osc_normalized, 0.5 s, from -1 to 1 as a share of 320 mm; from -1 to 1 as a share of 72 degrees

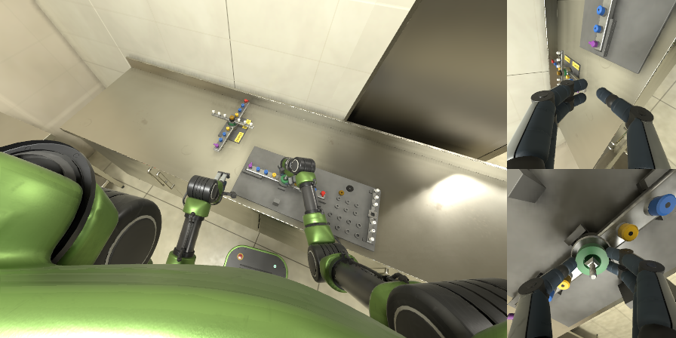R 539 -43 69, -1 -3 -100, -71 -71 3, 39, tips 0 -28 145, 12 28 147, -12 28 147. L 394 220 212, 77 0 -64, -64 0 -77, 13, tips 0 16 145, 12 -14 146, -12 -14 146. Base. Camera 95 16 941, 46 12 -88, 24 -97 0

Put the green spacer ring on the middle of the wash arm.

[0.000, 0.001, -0.001, 0.000, 0.000, 0.000, 0.32, 0.000, -0.046, 0.010, 0.000, 0.041, 0.007, 0.000, 0.041, 0.007, 0.000, 0.000, 0.000, 0.000, 0.000, 0.000, 0.79, 0.000, 0.000, 0.000, 0.000, 0.000, 0.000, 0.000, 0.000, 0.000, 0.000, 0.000, 0.000]
